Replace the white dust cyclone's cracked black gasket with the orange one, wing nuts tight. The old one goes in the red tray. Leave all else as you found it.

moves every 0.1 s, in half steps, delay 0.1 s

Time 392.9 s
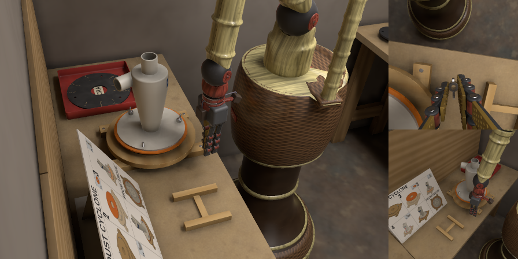C541 R525723492499600499550500413015e547554515

R410480464500536500500
R408494465500538500500
R411494473501540502500
R411492482501538502500
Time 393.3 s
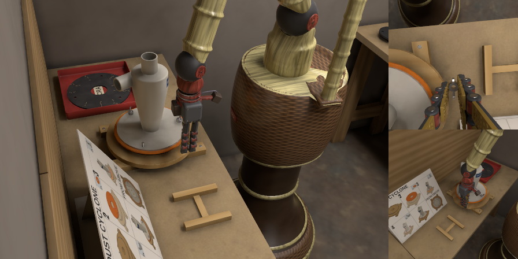C541 R507718484501600500526500404015e543555517

R410494491503538501500
R409498506505538501500
R410500519506536503500
R423502535504526502500
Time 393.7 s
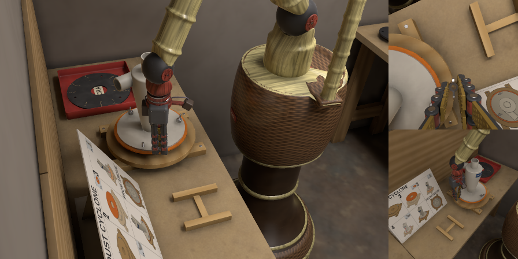C541 R487717482501600503497503400015e534561517

R441504545504516502500
R461504548502508503500
R477504541
R491502524
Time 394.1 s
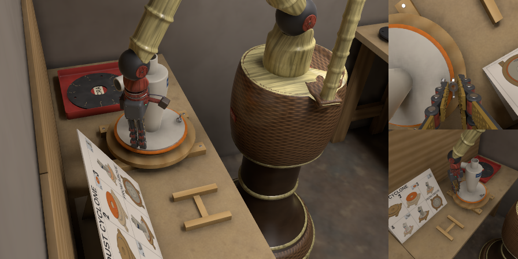C541 R473719490501600505483506402015e526565520

hold
hold
hold
hold
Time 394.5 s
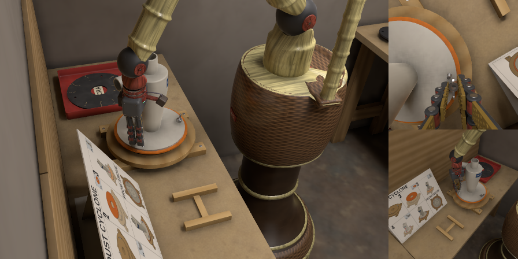C541 R472720493500600506483506402015e525565521

hold
R503494505
hold
hold
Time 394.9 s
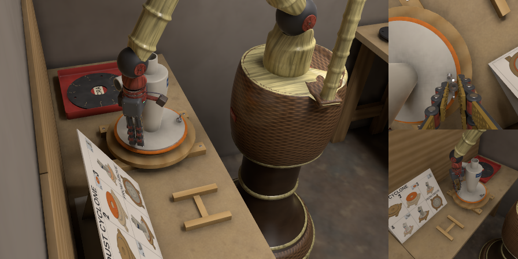C541 R472719493500600506483506402015e525565522

hold
hold
R502498503
R506498506
R508500507
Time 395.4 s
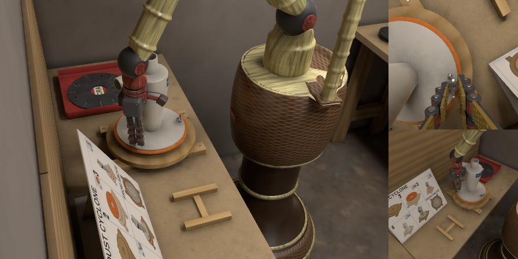C541 R472719494500600506483506402015e525565522

R510500506
R510500506
R508500507
R508502507
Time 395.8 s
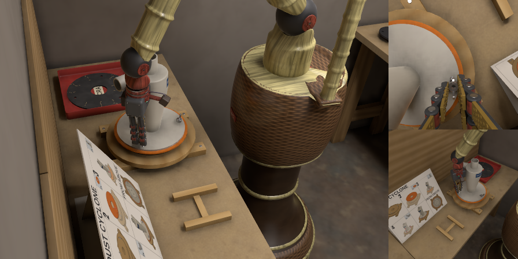C541 R474720494500600506483506402015e526564522

R508502507
R505504504
R502506503
R502506503
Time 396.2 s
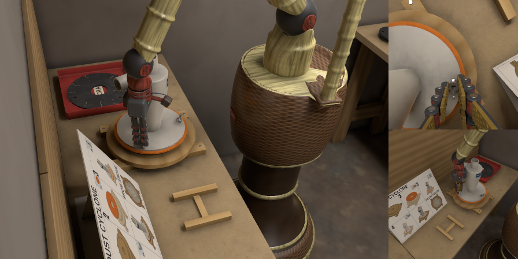C541 R475722495500600506483506402015e525565522

R501506502
R501506502
R501506502
R501504502
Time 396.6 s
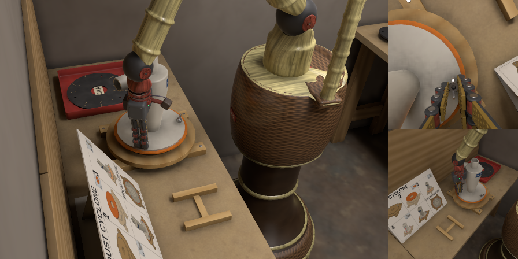C541 R475724495500600506483506402015e524566521

hold
hold
R501498502500500500512
hold
hold
